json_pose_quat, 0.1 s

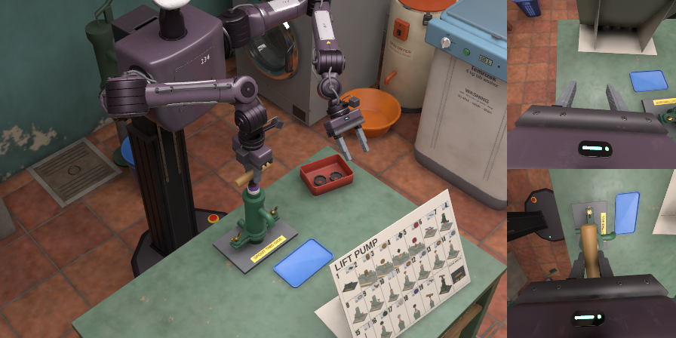R 433 -91 289, 0 0 -100, 99 -11 0, 23. L 554 236 210, 68 -19 -70, -27 -96 0, 57. Base. Camera 1274 -976 1547, -48 51 -71, 74 67 -3
{"right": {"position": [0.433, -0.091, 0.289], "rotation": [0.000, 0.744, 0.668, 0.000], "gripper": 0.023}, "left": {"position": [0.554, 0.236, 0.210], "rotation": [0.053, 0.914, -0.125, 0.382], "gripper": 0.057}, "base": [0.000, 0.000, 0.000]}

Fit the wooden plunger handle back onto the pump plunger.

{"right": {"position": [0.432, -0.091, 0.292], "rotation": [0.002, 0.744, 0.668, -0.001], "gripper": 0.009}, "left": {"position": [0.553, 0.236, 0.210]}}
